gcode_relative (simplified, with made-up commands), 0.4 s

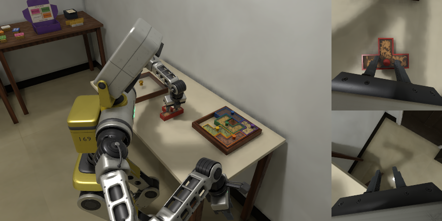R 430 -330 148, 40 -8 -91, -20 -98 0, 33. L 283 361 48, -13 37 -92, 94 33 0, 44. Base. Camera 208 -778 917, 3 79 -61, 100 -4 -1

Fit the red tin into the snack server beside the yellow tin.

T2 G91 G1 X-0.2 Y-0.1 Z-0.3 A0.0 B0.0 C0.0 S0.0
